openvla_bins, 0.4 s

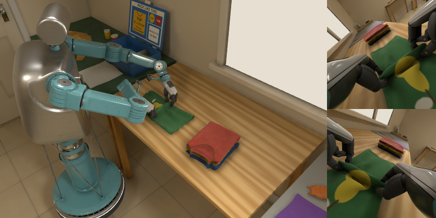R -57 35 1487, 30 59 75, 69 41 -60, 0, tips 16 38 123, 16 58 124, 6 45 63. L 38 -28 1551, -3 84 54, -69 -41 60, 0, tips 16 -35 123, 16 -57 124, 7 -44 64. Base. Camera 989, -7 -77 -64

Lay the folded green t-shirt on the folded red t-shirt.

127 125 126 128 128 128 1 128 129 127 128 127 128 128 128 128 128 125 125 128 128 128 0 128 126 128 128 130 128 128 127 127 128 128 128
